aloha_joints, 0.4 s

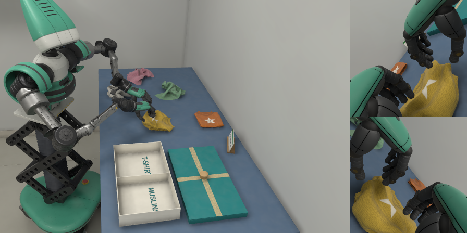R joints 58 25 -67 104 35 -45 18, 512 111 84, 29 25 -92, 51 78 37, 31, tips 15 24 124, 21 70 126, 4 70 125, -12 70 122, -27 72 110. L joints 71 76 -88 139 7 -61 78, 467 203 83, 37 6 -93, -92 13 -36, 31, tips 15 -24 124, 21 -70 125, 4 -70 126, -12 -71 122, -28 -73 109. Torso joints 230. Base. Camera 909 -1297 990, -14 84 -52, 98 21 7
[1.239, 1.326, -1.543, 2.418, 0.121, -1.063, 1.366, 0.32, 0.015, -0.024, 0.124, 0.021, -0.070, 0.125, 0.004, -0.070, 0.126, -0.012, -0.071, 0.122, -0.028, -0.073, 0.109, 1.019, 0.438, -1.167, 1.816, 0.613, -0.789, 0.306, 0.33, 0.015, 0.024, 0.124, 0.021, 0.070, 0.126, 0.004, 0.070, 0.125, -0.012, 0.070, 0.122, -0.027, 0.072, 0.110, 0.230, 0.000, 0.000, 0.000]

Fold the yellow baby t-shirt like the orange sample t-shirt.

[1.390, 1.337, -1.433, 2.247, 0.681, -0.954, 1.072, 0.33, 0.015, -0.024, 0.125, 0.021, -0.071, 0.126, 0.004, -0.071, 0.126, -0.013, -0.071, 0.122, -0.028, -0.072, 0.109, 1.229, 0.278, -1.140, 1.524, 0.966, -0.957, 0.154, 0.32, 0.015, 0.024, 0.124, 0.021, 0.070, 0.125, 0.004, 0.070, 0.125, -0.013, 0.070, 0.122, -0.027, 0.072, 0.109, 0.230, 0.000, 0.000, 0.000]
